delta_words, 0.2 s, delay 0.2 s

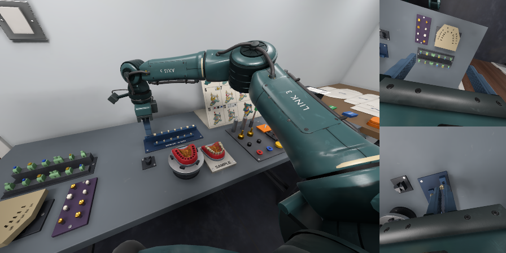R -158 289 386, -1 100 -1, -34 0 94, 8. L -384 89 130, 0 100 0, -92 0 -39, 110. Base. Head -23 35. Camera 346, 0 57 82, 100 0 0

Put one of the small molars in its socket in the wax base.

R right 60 up 35 near 61 cw 39 close 1 L right 0
